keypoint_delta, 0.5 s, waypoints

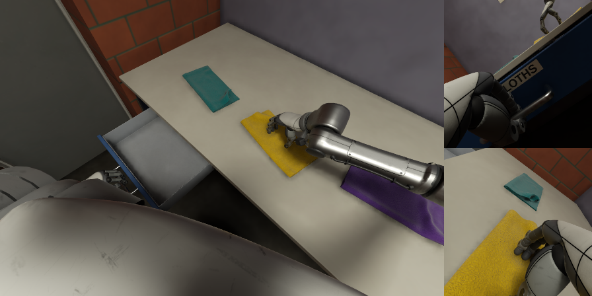R 219 589 415, -1 100 1, -54 -2 84, 69, tips 12 8 134, 25 93 136, 7 93 136, -11 92 131. L -402 713 276, 38 85 37, -60 53 -60, 0, tips 19 -50 131, 21 -59 135, 6 -55 133, -11 -58 132. Base. Head 22 58. Camera 1431, 0 85 53, 100 0 0

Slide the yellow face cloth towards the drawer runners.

R501502500490499514508500486t500508500i500494500m500495499r500496500 L499499499500500501500500501t502477488i500519492m500503498r500505498 B500500500
